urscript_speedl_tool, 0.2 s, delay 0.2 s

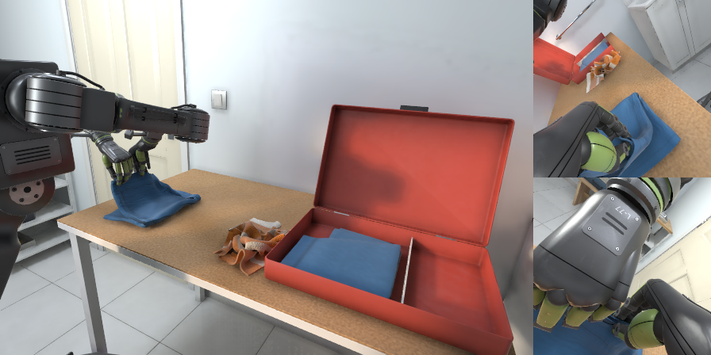R -463 382 1115, 2 100 -1, -85 2 53, 0, tips 15 39 125, 22 53 126, 3 53 126, -12 47 122, -27 49 110. L -506 384 1022, 4 100 -1, -89 4 45, 0, tips 16 -46 121, 22 -59 126, 4 -57 125, -13 -52 122, -27 -53 110. Base. Camera 501, 1 33 95, 100 -4 0

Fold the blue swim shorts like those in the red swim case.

speedl(in_tool([-0.022, -0.100, -0.099, -0.06, 0.02, 0.00]), a=5) # right
rq_move(255) # right
set_thumb([0.000, 0.000, 0.000]) # right
set_index([0.000, 0.000, 0.000]) # right
set_middle([0.000, 0.000, 0.000]) # right
set_ring([0.000, 0.000, 0.000]) # right
set_little([0.000, 0.000, 0.000]) # right
speedl(in_tool([-0.010, -0.105, -0.100, -0.08, -0.01, 0.00]), a=5) # left
rq_move(255) # left
set_thumb([0.000, 0.000, 0.000]) # left
set_index([0.000, 0.000, 0.000]) # left
set_middle([0.000, 0.000, 0.000]) # left
set_ring([0.000, 0.000, 0.000]) # left
set_little([0.000, 0.000, 0.000]) # left
set_base([0.000, 0.000, 0.00])
